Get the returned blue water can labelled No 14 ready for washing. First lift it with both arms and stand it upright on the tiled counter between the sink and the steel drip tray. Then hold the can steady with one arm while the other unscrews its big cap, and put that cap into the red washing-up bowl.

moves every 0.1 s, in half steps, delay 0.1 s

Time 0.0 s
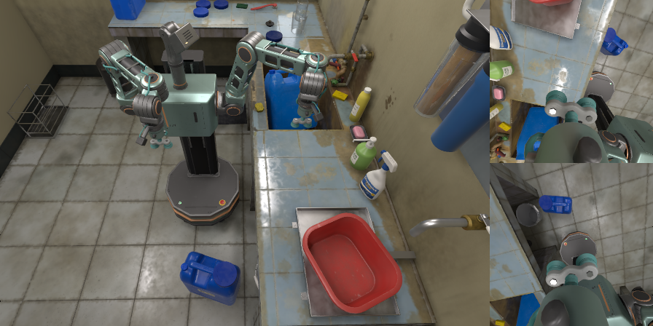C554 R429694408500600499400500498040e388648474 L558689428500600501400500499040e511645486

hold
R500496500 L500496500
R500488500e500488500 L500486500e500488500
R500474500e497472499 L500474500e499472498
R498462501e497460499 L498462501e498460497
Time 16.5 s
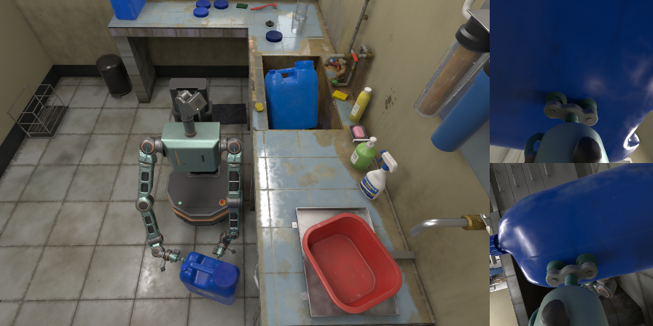C554 R418931371595501468500600501000e355878445 L462956375468501405501400498000e492884453

R501442502e486450497 L501436497e503442482
R501446502e492452498 L501442497e503448489
R499450503e497456499 L498446497e500454496
R502458503e505460501 L499454498e498460504
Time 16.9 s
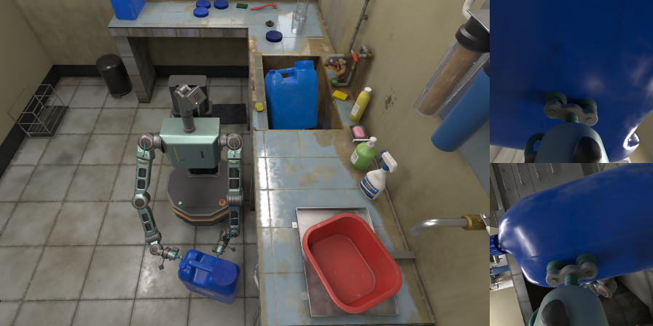C554 R418920371595500468500600501000e352867445 L462945375468501405500400498000e492873450

R501456502e505460501 L499452498e498460504
R501456502e504458500 L499452498e498458501
R501454502e502458499 L499450498e499456498
R502458503e504460500 L499454498e498460504
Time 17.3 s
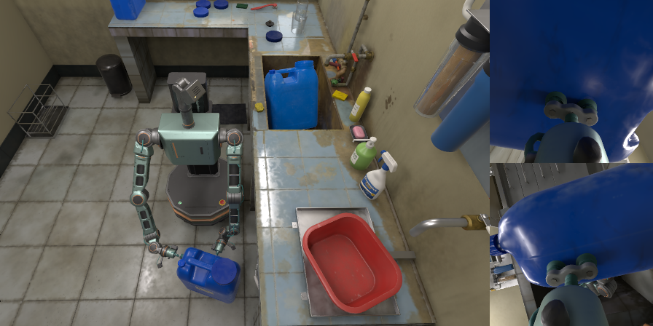C554 R418910371595500468500600501000e352858445 L462936375468501405500400499000e492864450

R501456502e504460500 L499454498e498460504
R501456502e503458501 L499452498e498458501
R501454502e504458500 L499450498e498458501
R502454503e502458499 L499450498e500458500
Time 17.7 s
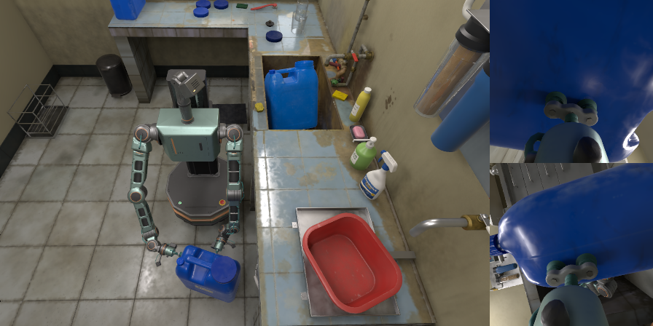C554 R418901371595500468500600501000e353849445 L462927375468501405500400499000e492855450

R502456503e502460499 L499454498e498460501
R501458502e503460501 L499456498e498460501
R501458502e503460501 L499456498e498460501
R501456502e503460501 L499452498e498458501
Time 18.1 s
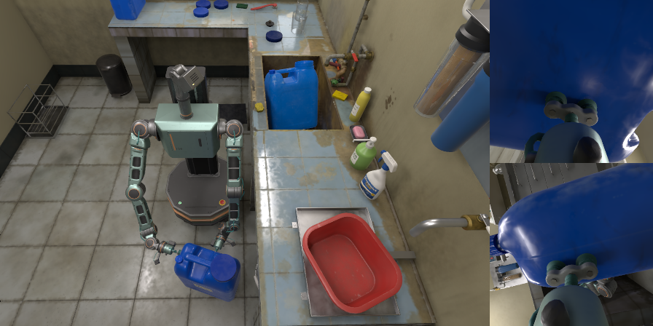C554 R418893371595500468500600501000e352840445 L462918375468501405501400499000e492846450

R502460503e508462502 L499456498e497462507
R502468503e521466504 L499464498e494470517
R502478503e521476504 L500474500e494482517
R501488502e513490502
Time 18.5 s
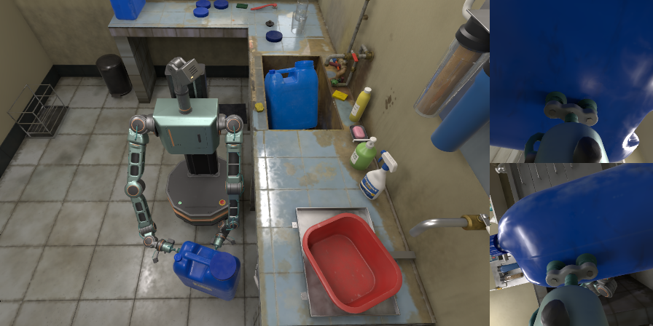C554 R418886371595500468500600501000e355833445 L462911375468501405500400499000e492840453

hold
hold
hold
hold
